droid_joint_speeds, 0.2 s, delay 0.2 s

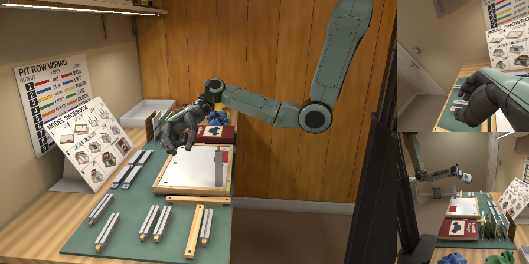R joints 12 3 103 53 -83 11, 549 130 222, -18 82 -55, 98 11 -16, 28, tips 20 33 148, 31 80 150, 8 80 150, -14 49 80. Torso joints 843. Base. Camera 329 914 581, 19 -92 -36, -98 -19 -3

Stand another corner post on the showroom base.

[-0.46, 0.24, -0.45, -0.61, 0.25, 0.08, 0.76, 0.000, 0.000, 0.000, 0.000, 0.000, 0.000, 0.000, 0.000, 0.000, 0.000, 0.000, 0.000, 0.000, 0.000, 0.000, 0.00]
